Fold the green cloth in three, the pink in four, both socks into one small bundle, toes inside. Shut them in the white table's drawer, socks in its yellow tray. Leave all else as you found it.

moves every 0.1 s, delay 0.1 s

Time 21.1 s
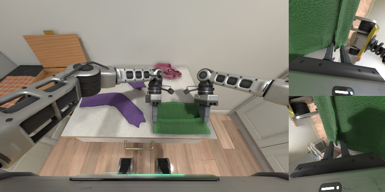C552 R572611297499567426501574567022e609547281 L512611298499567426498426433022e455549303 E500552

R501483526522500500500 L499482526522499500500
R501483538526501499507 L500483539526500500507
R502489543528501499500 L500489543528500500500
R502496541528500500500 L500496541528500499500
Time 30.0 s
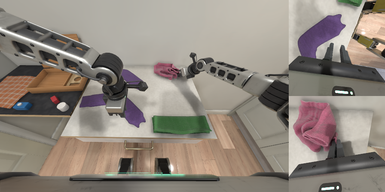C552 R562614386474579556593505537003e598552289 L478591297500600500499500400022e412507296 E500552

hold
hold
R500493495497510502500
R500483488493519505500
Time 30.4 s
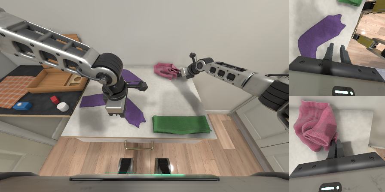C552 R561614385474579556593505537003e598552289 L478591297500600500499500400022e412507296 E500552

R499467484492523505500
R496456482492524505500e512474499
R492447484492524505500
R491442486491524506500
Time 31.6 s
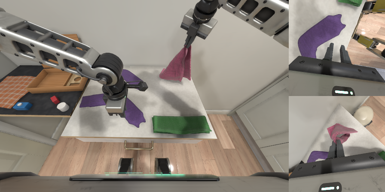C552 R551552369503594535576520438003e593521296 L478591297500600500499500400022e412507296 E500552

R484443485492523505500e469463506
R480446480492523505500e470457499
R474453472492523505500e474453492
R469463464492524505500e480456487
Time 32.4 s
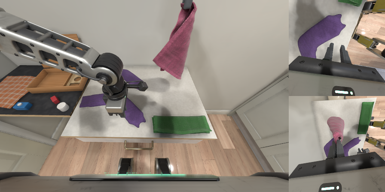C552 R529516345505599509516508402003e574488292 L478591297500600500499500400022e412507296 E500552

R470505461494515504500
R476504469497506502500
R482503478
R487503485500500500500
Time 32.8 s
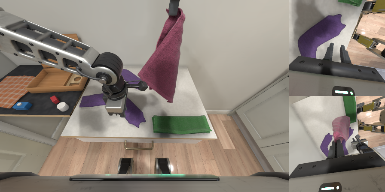C552 R517517328501600500493500400003e574484290 L478591297500600500499500400022e412507296 E500552

R495510493501500499500
R501520500502500498500
R507534507503500497500
R510544511503500496500
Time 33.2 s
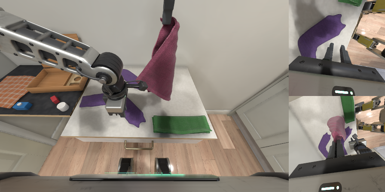C552 R514521324502600502494502400003e574485290 L478591297500600500499500400022e412507296 E500552

R515548514504501496500e513515506
R520548517504501496500e514515505
R524546521504500497500e514518505
R525545524503500497500e513520505
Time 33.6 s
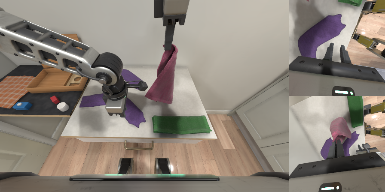C552 R520541330508599507493508401003e579491293 L478591297500600500499500400022e412507296 E500552

R527543525503500496500
R529541526504500496500
R530540527504500496500
R530539528504500496500
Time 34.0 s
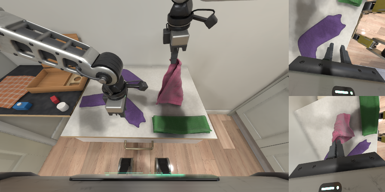C552 R532560340513598511494512401003e585500295 L478591297500600500499500400022e412507296 E500552

R530538529504500496500
R531538529505500496500e505516503
R531538529505500497500
R531536529504500497500
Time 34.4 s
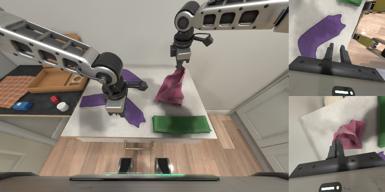C552 R545577353519597516495518402003e587509297 L478591297500600500499500400022e412507296 E500552

R532536530504500496500
R532535530504500496500
R532532530504500496500
R531529529504500496500
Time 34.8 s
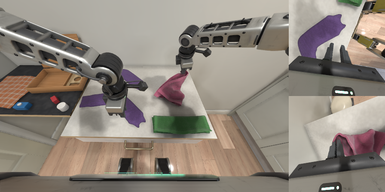C552 R558592365524595521496523403003e587518299 L478591297500600500499500400022e412507296 E500552

R527525525e491517505
R522520521502500499500
R515513517
R510510511
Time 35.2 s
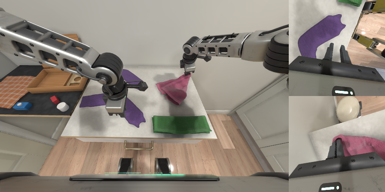C552 R570604376528593524497526404003e583527301 L478591297500600500499500400022e412507296 E500552

R505505506
R502501502501500500500
hold
hold
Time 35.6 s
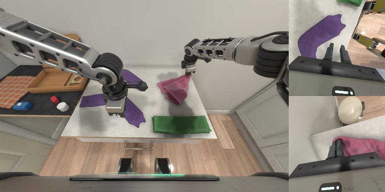C552 R573606379528593525497527404003e582530302 L478591297500600500499500400022e412507296 E500552

hold
hold
L506501508500492498500
L513501519501483496500
L521502532501479495500
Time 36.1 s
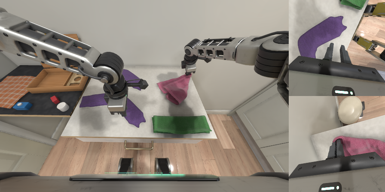C552 R573606379528593525497527404003e582530302 L480591299502600500507500400022e412508296 E500552

L528503542501479495504e521507511
L533503550501479495500e527508513
L535503553501479495504e530510513
L536503554501479494500e532513512
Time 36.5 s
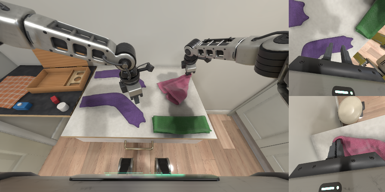C552 R573606379528593525497527404003e582530302 L492592318509600503537499407030e420511301 E500552

L536504554501479494504
L536504554501480495500
L535504554501480495503
L533506552502479495500
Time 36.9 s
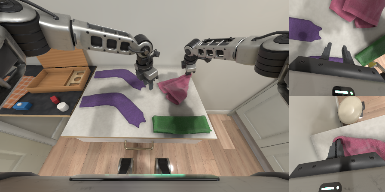C552 R573606379528593525497527404003e582530302 L507594341515599507563496423037e435517305 E500552

L531510548502479494500
L526514540502479494500
L519518531501480495500
L513517521501483496500
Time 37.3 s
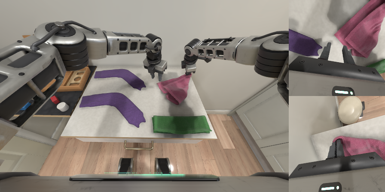C552 R573606379528593525497527404003e582530302 L519599359519597513584491446037e454527306 E500552

L508513514502486497500
L504507507502492498500
hold
L500501500500500500500
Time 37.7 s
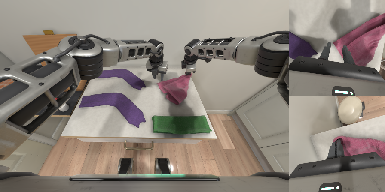C552 R573606379528593525497527404003e582530302 L522603364521596518591488460037e462533304 E500552

hold
L500500500
L500501501
L500509502501500500500
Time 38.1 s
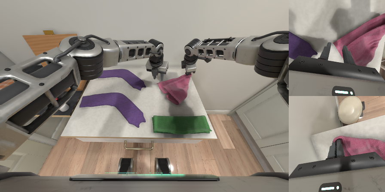C552 R573606379528593525497527404003e582530302 L522603364520596518591488460037e462533304 E500552

L500519503502500499500
L500523504502500499500
L500522504502500499500
L500516503
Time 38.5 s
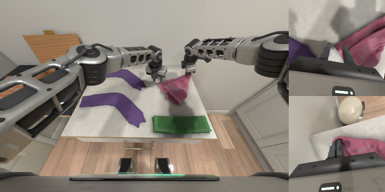C552 R573606379528593525497527404003e582530302 L522611366521596520591488460037e464538304 E500552

L500509501501500500490
L502504499
L504502498500500500481
L506501498
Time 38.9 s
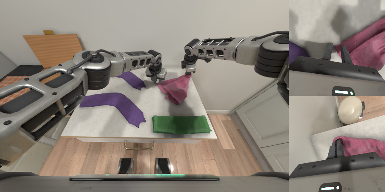C552 R573606379528593525497527404003e582530302 L522615366522595521591488460018e465541303 E500552

L506501498500500500491
L505501498
L504501498500500500495
L504502498
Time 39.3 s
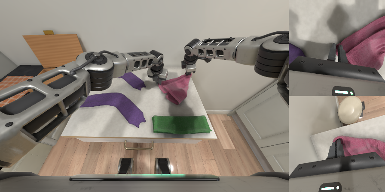C552 R573606379528593525497527404003e582530302 L525615365522595521591488460002e467541302 E500552

L503502498
L502502499
hold
hold
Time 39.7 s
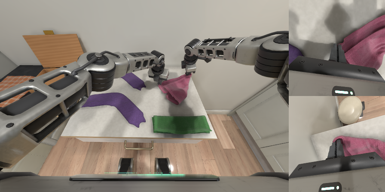C552 R573606379528593525497527404003e582530302 L526615365522595521591488460002e468541302 E500552

hold
R500491496499499502500 L500492497499508502500
R499480491497499503500 L499481493499515504500
R499465483496499504500 L498464490499518505500
R498456476496499504500 L497453486499519505500
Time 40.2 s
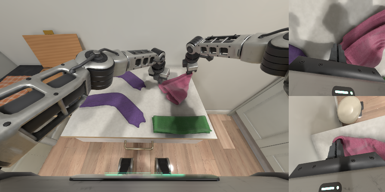C552 R573602377525594524497525403003e585527301 L526611364521596518586491450002e467539302 E500552

R499451470496500505500e528468481 L496446482499519505500
R499451464495500505500e527470479 L495444478499519505500
R499454458495499504500e528473475 L494445473499518505500
R498457454495499504500e528478472 L493448468499518505500
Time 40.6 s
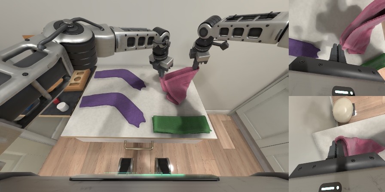C552 R572582365519597518497519402003e596515293 L524589356518598512570496429002e459524305 E500552

R498461451495500504500e527483471 L491452463499519505500
R498465448495500505500e525486470 L489456459498519505500
R498467446495499505500 L488459456498518505500e481468493
R498468445494499504500 L487462454498518505500
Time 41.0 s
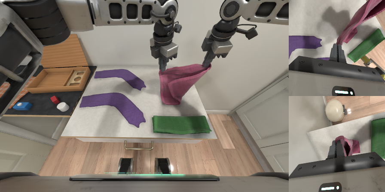C552 R571566345512598513497514401003e608507280 L521568341513599506548499412002e450509304 E500552

R498469447494499504500 L487465454499519506500
R498471450494500504500 L488468456499519506500
R499475456494500504500 L490472462498518505500
R499480464495499504500 L491477469498517505500
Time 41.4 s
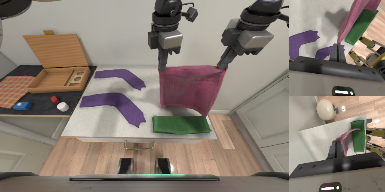C552 R570552323506600507498507400003e617505267 L515553322507600503522501403002e443497300 E500552

R499485473496499503500 L492483477498515505500
R500491482496500502500 L494490485499512504500
R501503493 L496503495
R502517503 L498516504
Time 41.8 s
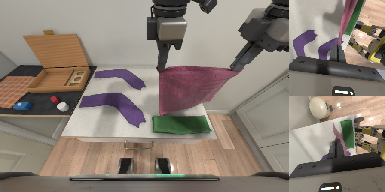C552 R570545311500600502499502400003e621506261 L513545311501600501500501400002e441493298 E500552

R502530513 L499530514499500501500
R502539522e496505512 L500539523
R502541532 L500542533
R503540538 L499541539
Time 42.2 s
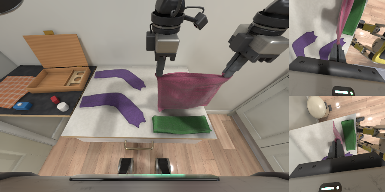C552 R570556315500600500499500400003e620508264 L512556316501600500498500400002e441499301 E500552

R503538542 L499540543
R503538543 L499538544
R503537544 L500537545
R503537544e477510531 L499537545
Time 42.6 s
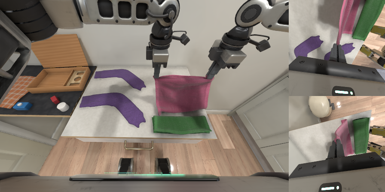C552 R570572332500600500499500400003e614511275 L513572332501600499498499400002e446510304 E500552

R503536542e475510530 L499537543
R503534540 L498535540
R503529534 L499530535
R503524528 L499525530
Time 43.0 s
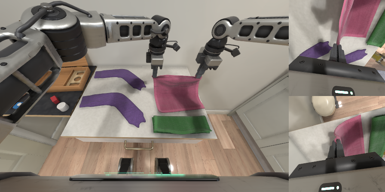C552 R570586349500600500499500400003e604516287 L513586350501600499498499400002e457522305 E500552

R502518521 L498519522502499500500
R502513515 L498513515
R502507508 L497508509
L498504504
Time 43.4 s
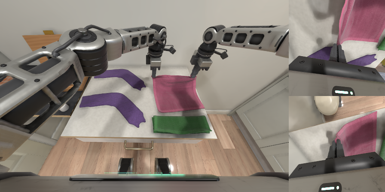C552 R570594358500600500499500400003e597522294 L513594359502600500498500400002e467530303 E500552

hold
hold
R503493498501500500500 L498493500503500501500
R504485494503500500500 L499484496505500501500
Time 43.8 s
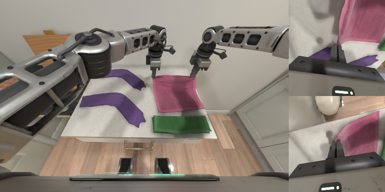C552 R570594359500600501499501400003e597522294 L513594360501600501498501400002e469531303 E500552

R504481488505500500500 L499481487506499501500
R506484481506501500500 L500485478506499501500
R508491471506501500500e529490472 L501492467506499501500e471474502
R509499463506500500500e532494465 L502500457507499501500
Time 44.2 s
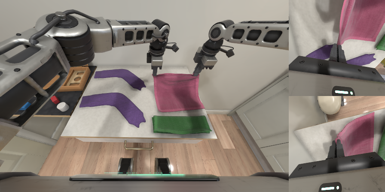C552 R571587354498600507499507400003e605518287 L514587354501600508498508400002e457522305 E500552

R510510456507500500500e533502461 L502511449507499502500
R510520453507501501500 L503521446507499502500
R510529454506501501500 L503531447507499501500
R510535459506500500500 L502537452507499501500
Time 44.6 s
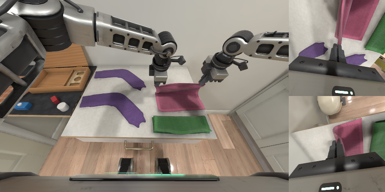C552 R574591337497598518498518402003e618519272 L516591334500598519498519402002e450514305 E500552

R508538467506500500500 L501539461506500501500
R507538475506501500500 L500539471505500502500
R506534484506501500500 L499535482505499502500
R505528491505500499519 L498529490504499501520
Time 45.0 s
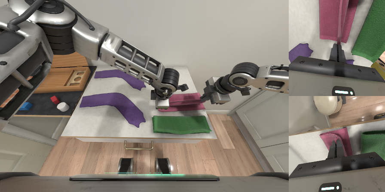C552 R576605322495596526498526403003e625526259 L518606317499596528497528404002e456517305 E500552

R505516496 L498517496503499501500
hold
L500501500
hold
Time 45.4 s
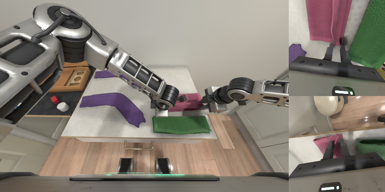C552 R577612320495595530498530405022e626528257 L517613314498595533498533405022e459521305 E500552

hold
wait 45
R500499500 L500499500
R500497500 L500496500
R500495500500499500500 L498490501
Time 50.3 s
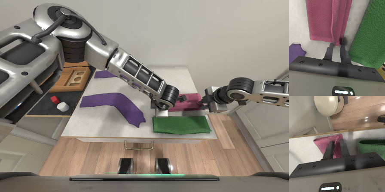C552 R577612320495595530498530405022e626528257 L517613314498595532498532405022e459521305 E500552

R499494501500496500500 L495484501499500500500
R499493501499486499500 L488476502497500500500
R499491501499476497503 L480470504495500500500
R499488502498471497500 L467472508494500500500
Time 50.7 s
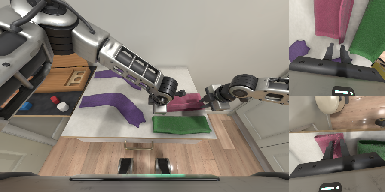C552 R577609320492596529512529405022e626528256 L513605315498595530498530405022e455516305 E500552

R500486503498471497505 L457478511494500500500
R500484505498470496500 L451486512494500500500
R500485508498470496503 L449492512495500500500
R501490512498470496500 L448495513495500500500
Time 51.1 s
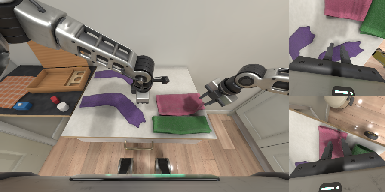C552 R577603322486597521553525419033e626526256 L495596319498598522498522402022e435509304 E500552

R502495513498470496504 L448495513494500500500e452496484
R502500513498470497500 L448494513494500500500e457497482
R501502512498470497500 L449494513494500500500
R501504510498470496500 L453495512494500500500
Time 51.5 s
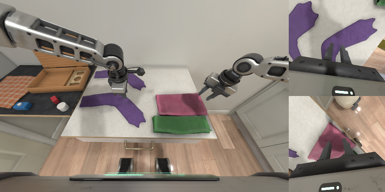C552 R578601327484598512583520448037e624525262 L473594325499599514498513401022e414508297 E500552

R502505508499470496500e491497517 L458496510494500500500
R503505507499470497500 L465497508495500500500
R502503506498471497500 L471497506495500501500
R501503504498475497500 L479498504495500501500
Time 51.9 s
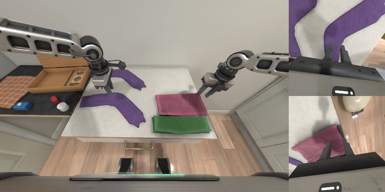C552 R579603331485599502598515489037e620524270 L456592329500600505498505400022e401510290 E500552

R501503503499481498500 L485499504496500500500
R501502501500490498500 L492499502
hold
R500500500500500500500
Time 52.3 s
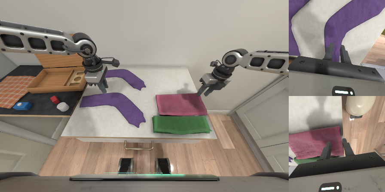C552 R579604332489599498599511511037e618524273 L450591330500600501498501400022e398511288 E500552

hold
hold
R500497499500501499500 L509501498502511502500
R500494497500502499500 L519501495504522503500
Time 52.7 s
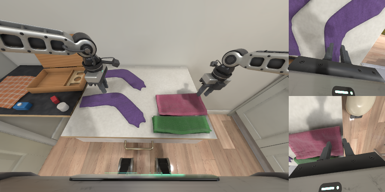C552 R579604332488599498599512511037e618524273 L451591330499600501497501400022e398511288 E500552

R501492494501502499500 L533502490505528503500e519494512
R502491491501502498500 L543502487505528503503e526493516
R502493486500502498500 L551503485505528503500e535494520
R501496482500503499500 L555503483504527503504e541496521
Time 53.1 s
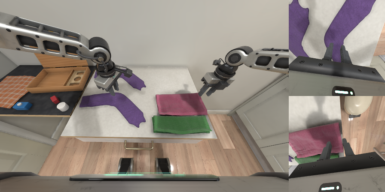C552 R579600329491600499599509508037e619523271 L466592325496599509457507410025e405509293 E500552

R501500478500503499500 L558503482504527503500e546498520
R502503478500502499500 L558503482505528502500e549500517
R502505479500502498500 L558503483505528502500e550500513
R501505481500502498500 L556504483504527503504e551502510
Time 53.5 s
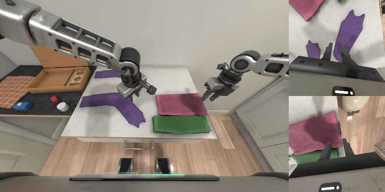C552 R580601320492600500600508504037e623523264 L490594318498598517424510435028e425508301 E500552

R501505484500502499500 L553507484504527503500e550505507
R501505487500502499500 L549511485505528502500
R501505488500502499500 L540515488505528502500
R500504490500502499500 L530517491504526502500
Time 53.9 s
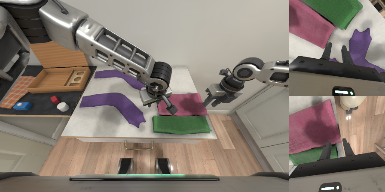C552 R580603313495600500600505501037e625524260 L513597311502597524404509472032e446509304 E500552

R501503492500502498500 L520515495503522502500
R501502494 L513512497503518502500
R500501497500501499500 L506507498502510501500
hold
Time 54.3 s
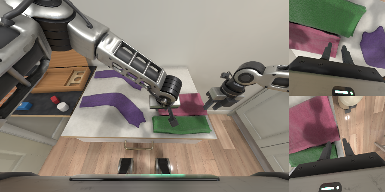C552 R581604310497600501600503499037e626525257 L521603309506596528400506502032e455514304 E500552

hold
L500500500500500500500
R500502500 L500501500
R501510500 L500509500
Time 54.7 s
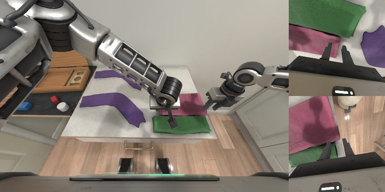C552 R580604310497600501600503499037e626525257 L521604309507596528400506503032e456514304 E500552

R501518500499500501500 L499517500500500499500
R501523500 L499522499
R501522500 L499521499
R501516499 L499515499
